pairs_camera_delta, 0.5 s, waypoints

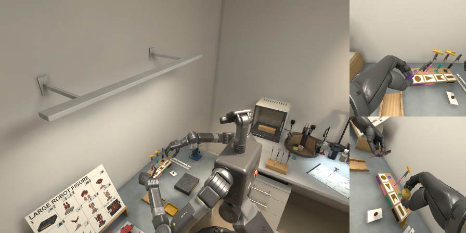R -34 293 1610, -37 83 41, -92 -28 -26, 28, tips 16 25 124, 24 68 125, 7 70 125, -10 41 61, -21 40 55. L -172 406 1454, 25 29 92, 91 25 -33, 8, tips 16 -35 124, 24 -59 125, 6 -59 125, -10 -42 58, -21 -40 53. Base. Camera 1961, 0 -87 -48

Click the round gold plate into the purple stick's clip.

R: position x=-3 y=+0 z=-3 rotation rx=+0.1 ry=+0.1 rz=+0.2 grip=-15 thumb thumb_x=+0 thumb_y=+4 thumb_z=-1 index index_x=-1 index_y=-2 index_z=-1 middle middle_x=+0 middle_y=-2 middle_z=-1 ring ring_x=+0 ring_y=+0 ring_z=+1 little little_x=+0 little_y=+0 little_z=+0 | L: position x=-19 y=-34 z=+26 rotation rx=+19.7 ry=+2.6 rz=-9.6 grip=-8 thumb thumb_x=+1 thumb_y=-5 thumb_z=-1 index index_x=+0 index_y=+2 index_z=-1 middle middle_x=+0 middle_y=+3 middle_z=-2 ring ring_x=+0 ring_y=+0 ring_z=+0 little little_x=+1 little_y=+0 little_z=+1 | base forward=+0 left=+0 turn_left=+0.0
